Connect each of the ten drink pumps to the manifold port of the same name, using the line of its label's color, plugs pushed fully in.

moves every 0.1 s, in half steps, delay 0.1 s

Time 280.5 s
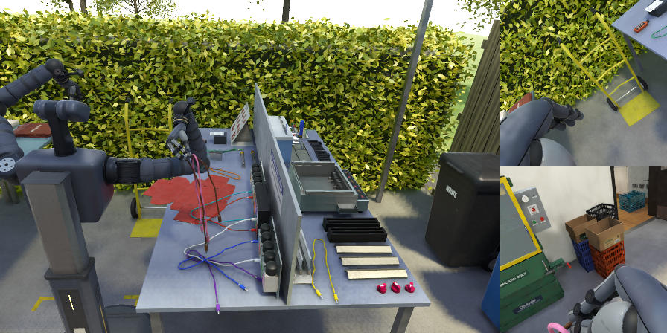C527 R446631523555566449431501428000t514539626i525548625m507553626r490543556l478542551e447673594 L282624654500600500506500400096t515512623i521394624m504394625r487393622l472396602e225615590

R463540481508530503500e493520503
R465540480507530505500
R467538478507530505500
R465538480507530505500
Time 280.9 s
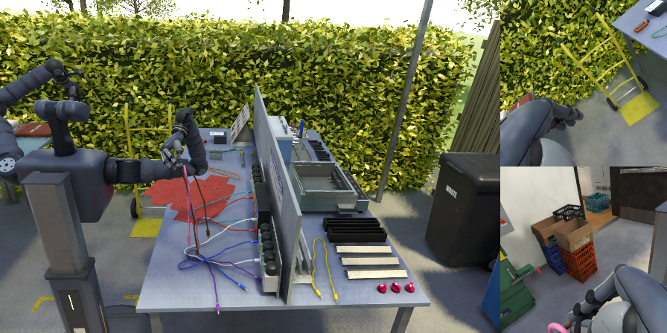C527 R438640518540571442416502445000t514539626i525548625m507553626r490543556l478542551e445678596 L282624654500600500506500400096t515512623i521394624m504394625r487393622l472396602e225615590

R465538482508530503500
R465536482508530503500
R471532483507526505500
R476526486506520503500
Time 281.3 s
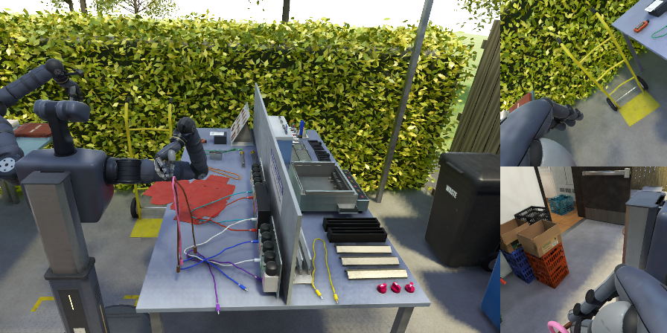C527 R429649514524575438406501466000t514539626i525549625m507553626r490543556l478542551e445682593 L282624654500600500506500400096t515512623i521394624m504394625r487393622l472396602e225615590

R487514492504512501500
hold
hold
hold
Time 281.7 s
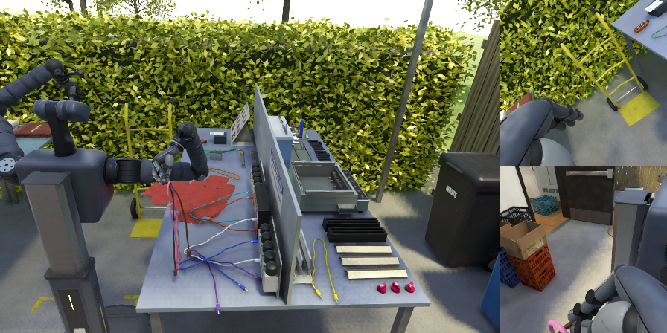C527 R427652512518577438404501473000t514539626i525549625m507553626r490543556l478542551e446683592 L282624654500600500506500400096t515512623i521394624m504394625r487393622l472396602e225615590

hold
R500500500
B503500500
B511500500
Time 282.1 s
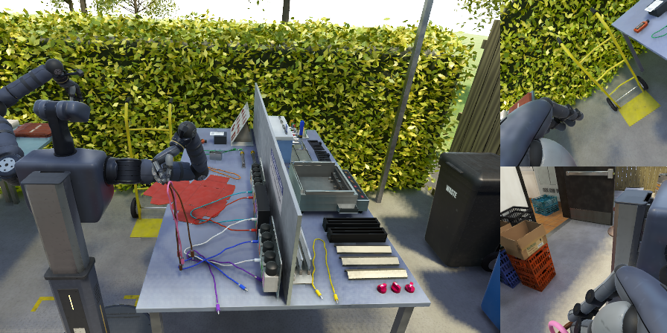C527 R427652512518577438404501473000t514539626i525549625m507553626r490543556l478542551e446683592 L282624654500600500506500400096t515512623i521394624m504394625r487393622l472396602e225615590

R499498504498500500500 B522500500
B533500500
B543500500
B551500500
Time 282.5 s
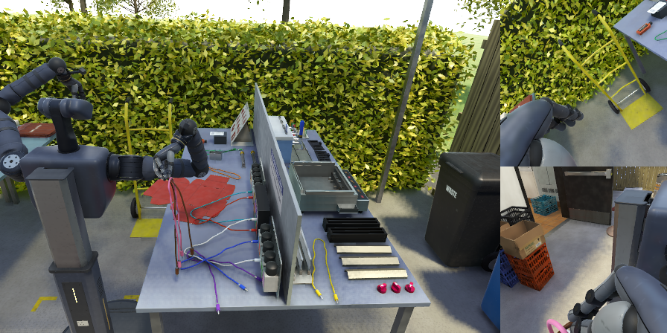C527 R426652523518577438404501473000t514539626i525549625m507553626r490543556l478542551e445683601 L282623664500600500506500400096t515512623i521394624m504394625r487393622l472396602e224615599

B557500500
B561500500
B564500500
B564500500
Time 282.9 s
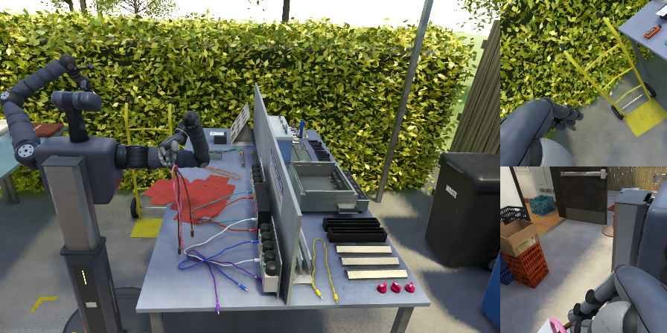C527 R424652549518576438404501473000t514539626i525549625m507553626r490543556l478542551e443683626 L280624691500600500506500400096t515512623i521394624m504394625r487393622l472396602e223615624

B561500500
B557500500
R499500494 B551500500
B543500500
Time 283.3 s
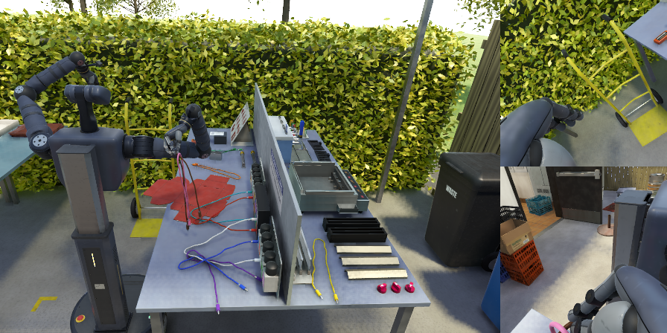C527 R423651574518576438404501473000t514539626i525549625m507553626r490543556l478542551e442683653 L278624716500600500506500400096t515512623i521394624m504394625r487393622l472396602e221615652

B533500500
B523500500
B512500500
hold
